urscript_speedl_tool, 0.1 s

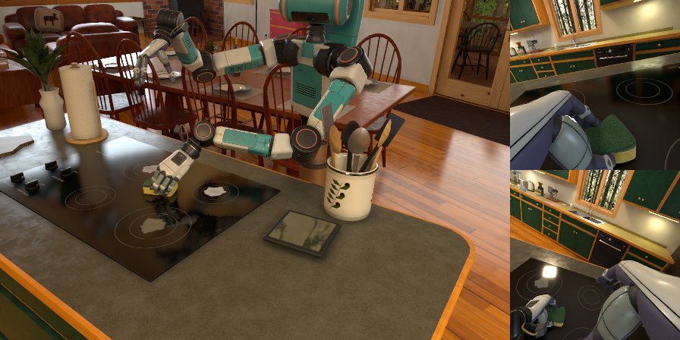R -311 325 1323, 18 93 -31, -72 -9 -69, 93, tips 15 -10 122, 21 103 119, 4 105 123, -13 105 119, -28 101 98. L -303 623 1173, -49 87 10, 39 11 91, 41, tips 17 -13 123, 21 -69 123, 4 -70 123, -13 -65 120, -28 -65 108. Camera 650, 0 44 90, 100 -1 0

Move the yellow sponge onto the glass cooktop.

speedl(in_tool([0.007, 0.001, 0.004, 0.00, 0.00, 0.00]), a=5) # right
rq_move(0) # right
set_thumb([0.000, 0.010, 0.000]) # right
set_index([0.000, -0.010, 0.000]) # right
set_middle([0.000, -0.010, 0.000]) # right
set_ring([0.000, -0.010, 0.000]) # right
set_little([0.000, -0.010, 0.000]) # right
speedl(in_tool([-0.001, 0.005, 0.001, 0.00, 0.00, 0.00]), a=5) # left
rq_move(184) # left
set_thumb([0.000, 0.000, 0.000]) # left
set_index([0.000, 0.000, 0.000]) # left
set_middle([0.000, 0.000, 0.000]) # left
set_ring([0.000, 0.000, 0.000]) # left
set_little([0.000, 0.000, 0.000]) # left
